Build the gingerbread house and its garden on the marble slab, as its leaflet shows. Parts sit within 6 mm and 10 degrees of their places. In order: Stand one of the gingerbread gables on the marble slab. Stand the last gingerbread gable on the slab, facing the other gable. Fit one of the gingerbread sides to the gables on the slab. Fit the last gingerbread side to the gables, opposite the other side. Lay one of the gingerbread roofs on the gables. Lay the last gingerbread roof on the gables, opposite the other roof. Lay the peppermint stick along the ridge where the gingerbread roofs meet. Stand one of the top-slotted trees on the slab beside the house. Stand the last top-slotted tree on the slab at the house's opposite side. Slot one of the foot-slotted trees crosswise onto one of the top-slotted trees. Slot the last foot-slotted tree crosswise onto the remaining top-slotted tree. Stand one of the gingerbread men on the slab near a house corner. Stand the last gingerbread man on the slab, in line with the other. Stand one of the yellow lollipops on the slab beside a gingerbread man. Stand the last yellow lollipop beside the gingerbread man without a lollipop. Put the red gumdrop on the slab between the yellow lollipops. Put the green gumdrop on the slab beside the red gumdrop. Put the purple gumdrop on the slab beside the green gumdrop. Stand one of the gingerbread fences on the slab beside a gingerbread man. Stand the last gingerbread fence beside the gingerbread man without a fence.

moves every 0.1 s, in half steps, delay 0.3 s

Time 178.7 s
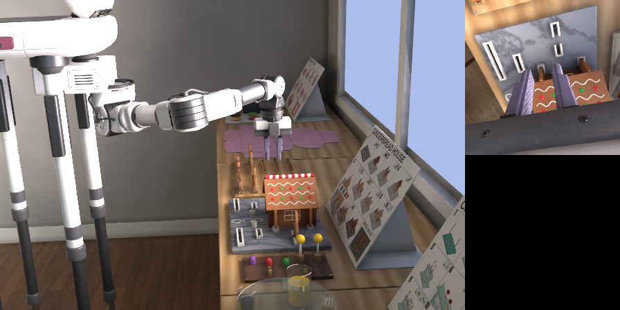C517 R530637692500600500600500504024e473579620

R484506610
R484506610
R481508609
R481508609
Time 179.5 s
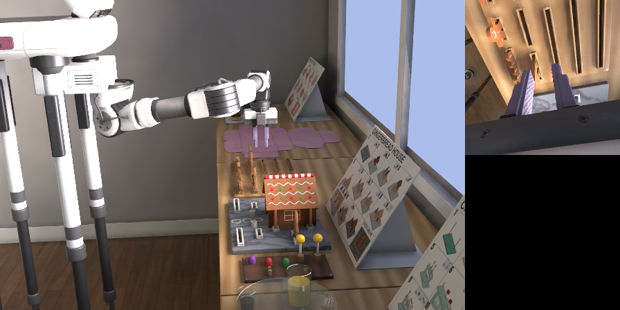C517 R522640740499600499600501503024e494578652

R482508611
R481506609
R483508606
R485514602
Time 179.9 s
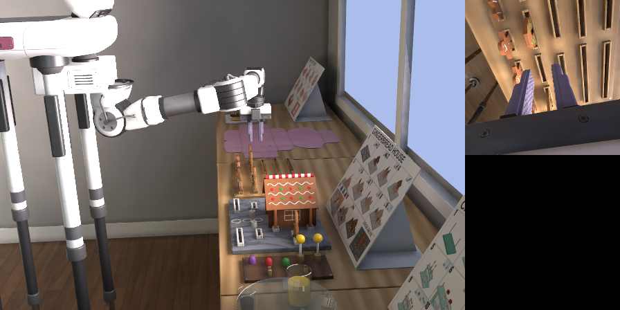C517 R519642763499600499600501503024e499579673

R486522590
R492530557
R497534526
R501522508
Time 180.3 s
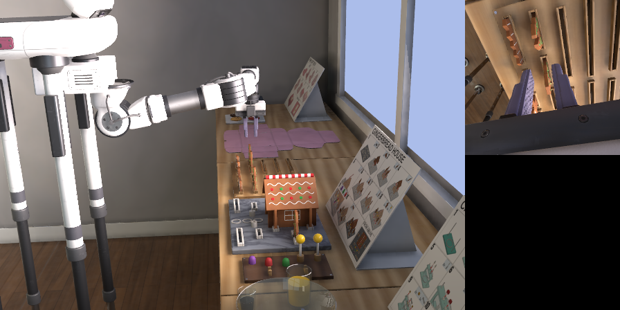C517 R515644786499600499600501503024e499581695

R500508500502500500500
hold
hold
R500516498
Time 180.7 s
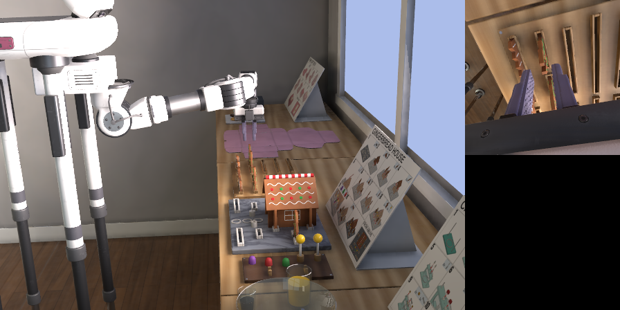C517 R514650792500600499600500503024e498584703

R502534498
R502552498
R502560498
R500554500
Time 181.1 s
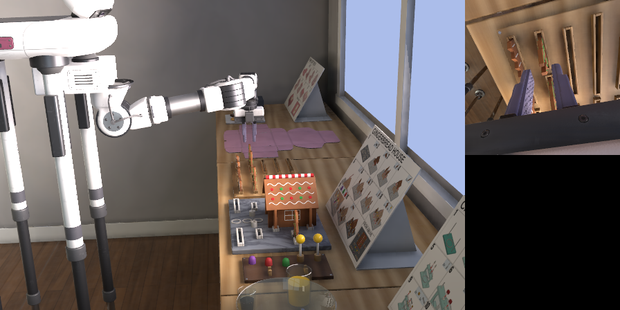C517 R514652791500600500600500503024e499585702

R500540500500500498500
R500520500
hold
hold
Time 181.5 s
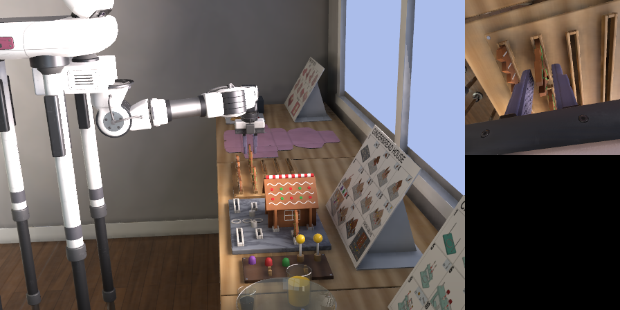C517 R514663791500600500600500503024e499591703

R500500500500500500492
hold
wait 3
R500500500500500500493
hold
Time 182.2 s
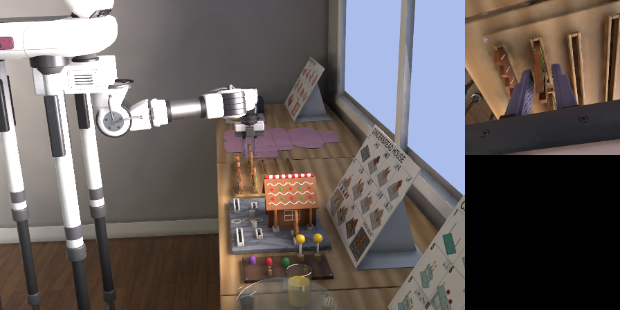C517 R514665791500600500600500503024e499592703

R500500500500500500497
hold
R500500500500500500497
hold
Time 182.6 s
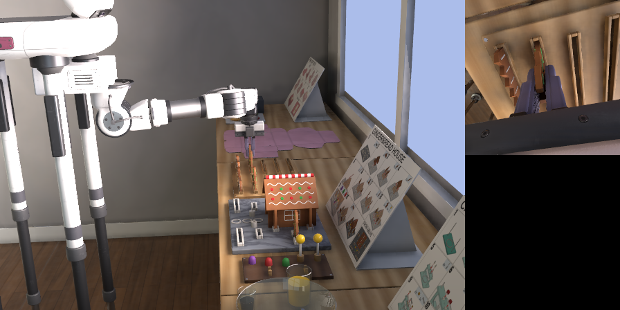C517 R514665791500600500600500503009e499592703

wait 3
R500480500
R500456498
R501428494e500472486
R502410484
R510410461500500502500
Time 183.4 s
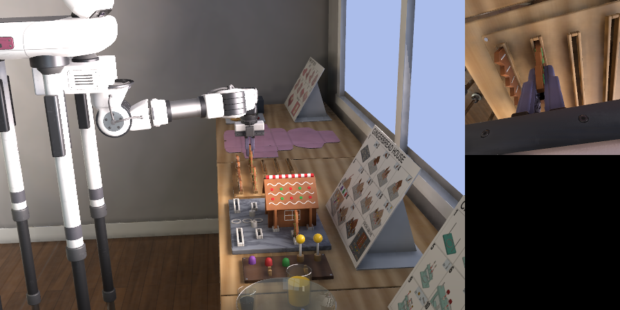C517 R514664791500600499600500503006e499591703

R515424436500500504500
R523454413498500504500
R525482399498500504500
R527504395499500506500
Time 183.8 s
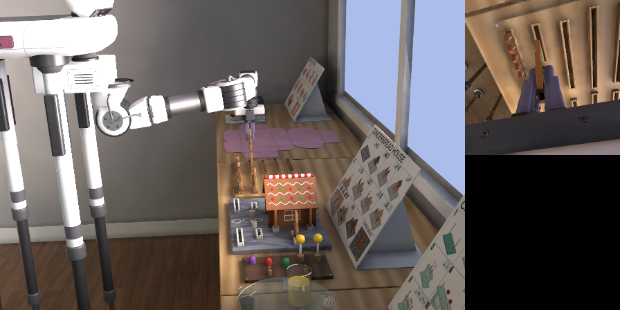C517 R515646787500600500600500503006e499583697

R527514395
R527518395498500504500
R529520392499500506500
R529520392
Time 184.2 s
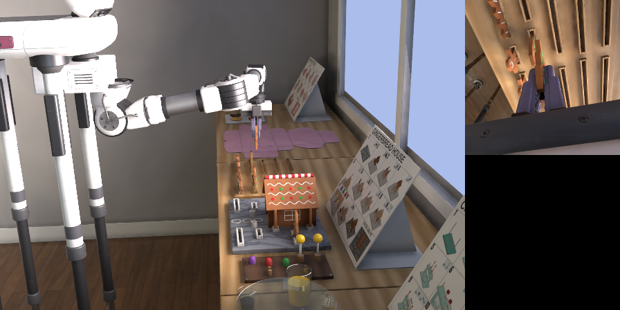C517 R521641766497600500600503503006e500580678

R527518393500500504500
R527516395500500504500
R529518394499500506500
R529520394499500506500
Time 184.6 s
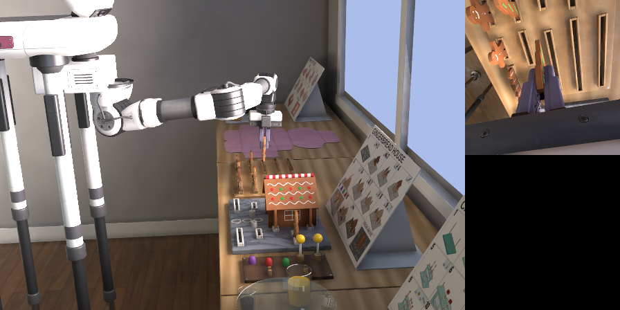C517 R526645743493600499600507503006e497583659

R527518393498500504500
R527516393498500504500
R527518395498500504500
R526526401498500504500
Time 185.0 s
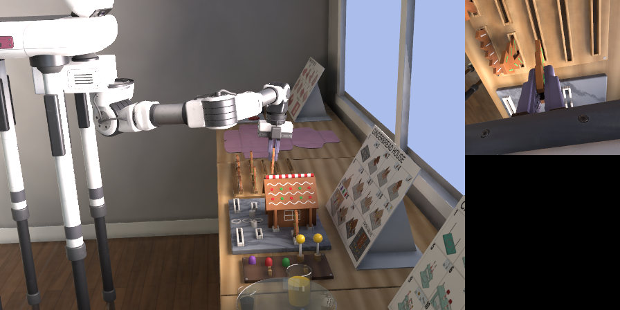C517 R532649720489599500599511503006e491585643

R523532413500500504500
R514536444500500502500
R507536475
R502522496
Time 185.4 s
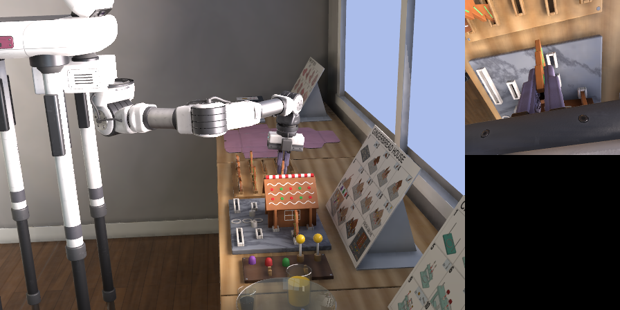C517 R538653698486599499599514503006e485587632

R500508500
hold
hold
hold
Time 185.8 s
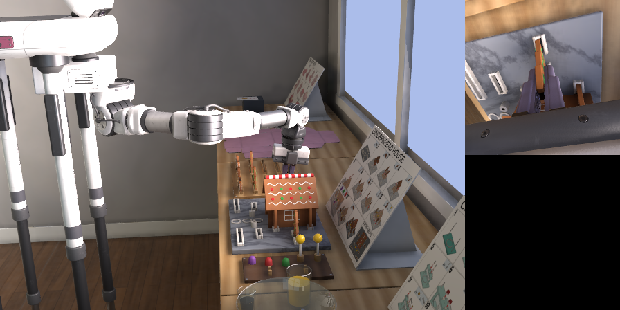C517 R540660690485599499599515503006e483591629

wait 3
R500502500
R498506498
R498508498
R500508498
R502504500
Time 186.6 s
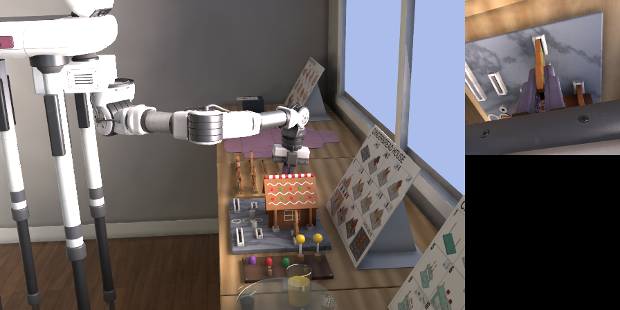C517 R540660690486599499599514503006e483591629

R504502500
R504502500500500498500
R502502500500500496500
R500506500501500490500
